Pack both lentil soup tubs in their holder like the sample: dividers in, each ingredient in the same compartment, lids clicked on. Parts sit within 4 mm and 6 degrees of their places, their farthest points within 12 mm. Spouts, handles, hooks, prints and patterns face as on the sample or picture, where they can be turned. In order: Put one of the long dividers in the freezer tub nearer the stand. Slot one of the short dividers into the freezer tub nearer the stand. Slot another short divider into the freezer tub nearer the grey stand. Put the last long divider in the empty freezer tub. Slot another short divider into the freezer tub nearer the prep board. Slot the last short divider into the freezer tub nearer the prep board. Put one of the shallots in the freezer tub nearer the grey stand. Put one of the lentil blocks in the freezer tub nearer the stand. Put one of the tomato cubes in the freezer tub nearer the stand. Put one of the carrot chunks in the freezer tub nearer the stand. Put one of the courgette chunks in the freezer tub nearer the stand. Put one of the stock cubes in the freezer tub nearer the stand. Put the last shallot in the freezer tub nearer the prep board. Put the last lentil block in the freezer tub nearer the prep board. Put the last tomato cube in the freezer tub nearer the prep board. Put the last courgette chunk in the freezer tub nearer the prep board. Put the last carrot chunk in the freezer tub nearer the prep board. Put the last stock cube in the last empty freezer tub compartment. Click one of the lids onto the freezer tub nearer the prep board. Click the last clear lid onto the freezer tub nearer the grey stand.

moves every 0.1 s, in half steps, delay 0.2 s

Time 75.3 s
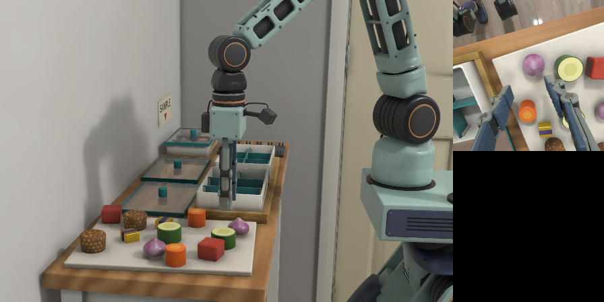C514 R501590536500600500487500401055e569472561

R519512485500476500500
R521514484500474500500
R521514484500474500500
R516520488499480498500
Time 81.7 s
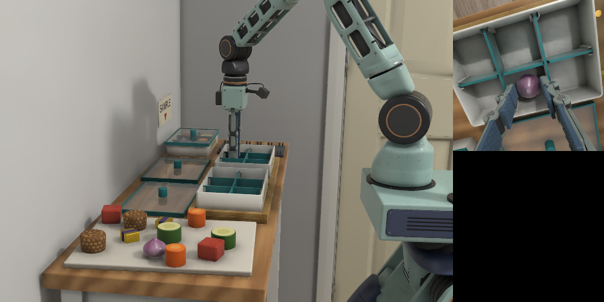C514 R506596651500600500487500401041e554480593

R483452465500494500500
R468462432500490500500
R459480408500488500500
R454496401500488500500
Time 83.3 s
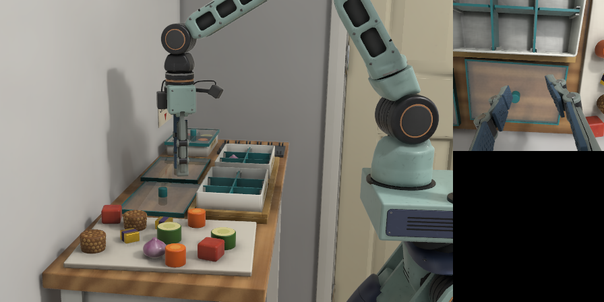C514 R473587580500600501520501402059e552479568

R453504400498486501500
R454504401500486500500
R456506403500488500500
R458508409498488501500
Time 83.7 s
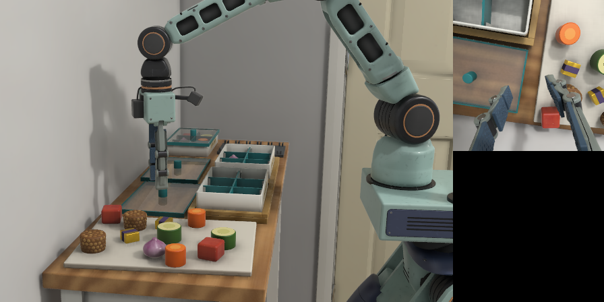C514 R462587558500600501530500405059e545484561

R469512433498490501500
R482512461498494501500
R492508483
R496502495
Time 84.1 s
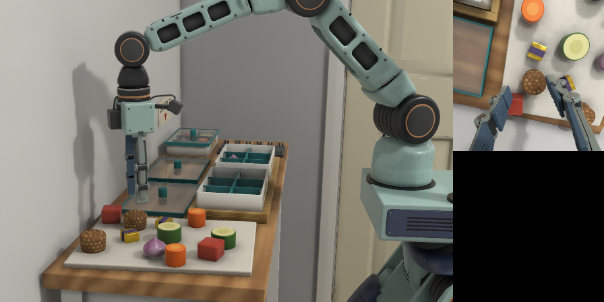C514 R455590540501600501538500407059e537492554

hold
hold
R503518500
R503536500
R502540499
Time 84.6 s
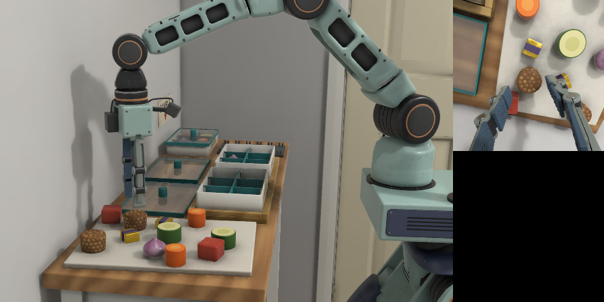C514 R454591539500600500538500408059e536493553

R500534500
R500520500
hold
hold
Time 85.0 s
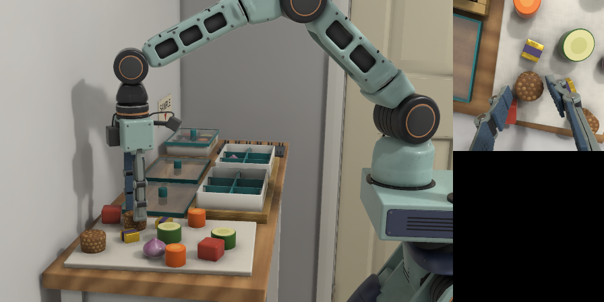C514 R454598539500600500538500408059e534495552

R500500500500500500484
R500500500
hold
hold
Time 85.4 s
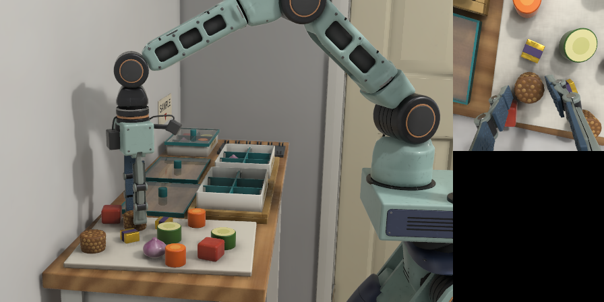C514 R454599539500600500538500408055e534495552

hold
hold
R500470500500500500495
R501440502
R508416517500498500500
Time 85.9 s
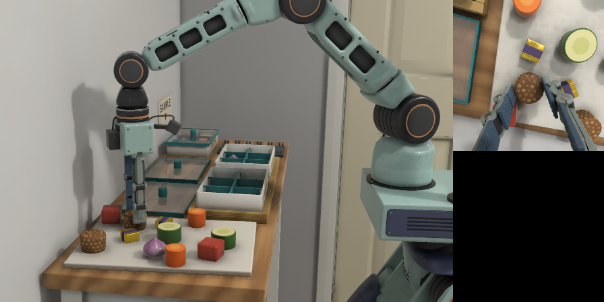C514 R454598539500600500538500408046e534495552

R518414537
R533440566500496500500
R547474587500492500500
R551496599499492498500
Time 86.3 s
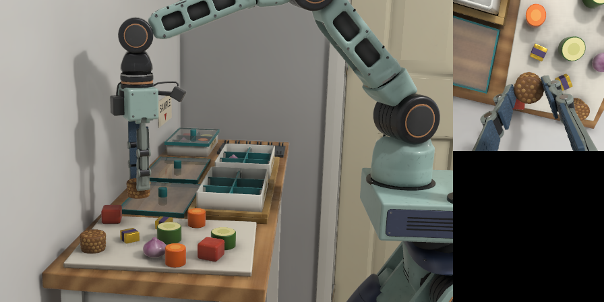C514 R458580547499600500540500408045e543486558

R552500601500492497500
R551504599502492499500e538474529
R551502599502492499500
R551502599502492499500
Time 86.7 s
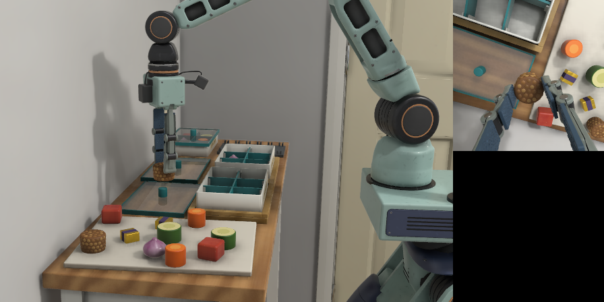C514 R468580566500600500545500411045e550480565

R551502602502492499500
R551502599500492500500
R551502599500494500500
R551504599502494499500
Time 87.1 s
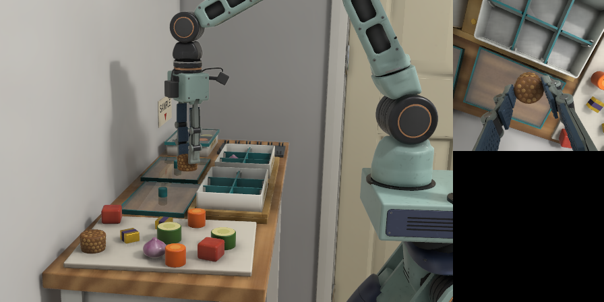C514 R481581591500600500551500414045e559475573

R551504599502492499500
R551502599500492500500
R551502599500492500500
R548504599502492499500
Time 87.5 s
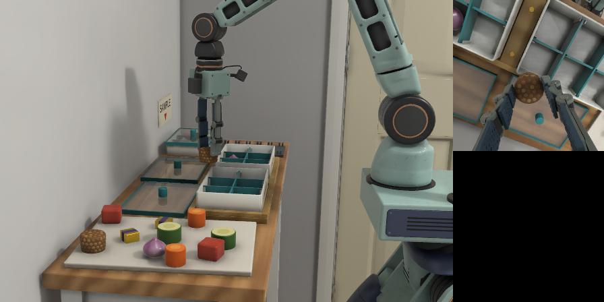C514 R492581613500600499556500417045e564473580

R545506591502494499500
R535510569502496499500
R523512543503496500500
R509508518
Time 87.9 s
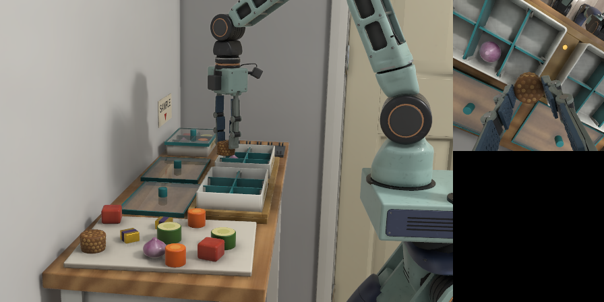C514 R502582631500600499560499420045e565473584

R501502504500500500500
hold
hold
R500510497
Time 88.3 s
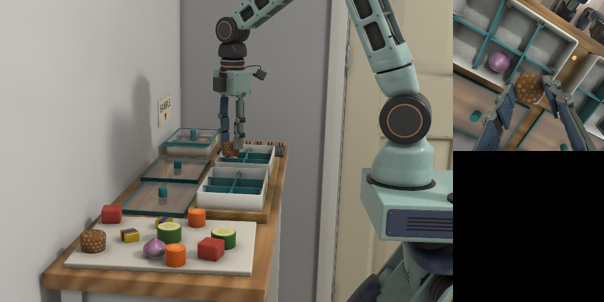C514 R503584635500600500561500420045e565474586

R502522496
R500532497
R500534500
R500530500
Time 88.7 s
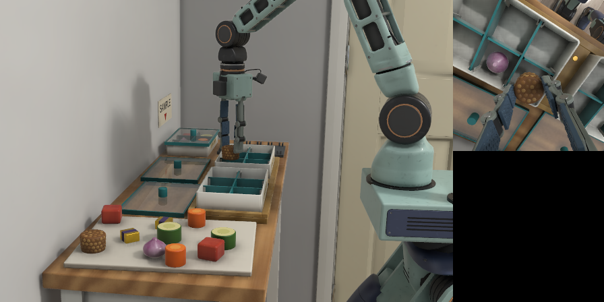C514 R504587634500600500561500420045e564474586

R502524499500500500510
R500514500500500500504
R500506500
hold
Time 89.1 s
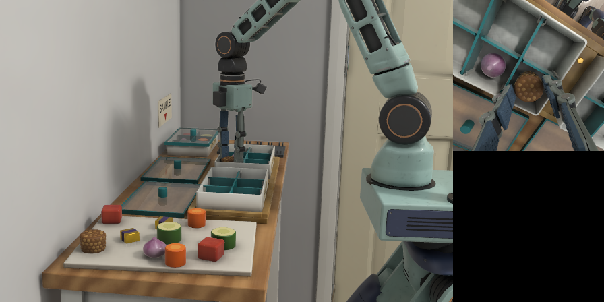C514 R504593634500600500561500420053e561475588

hold
hold
hold
hold
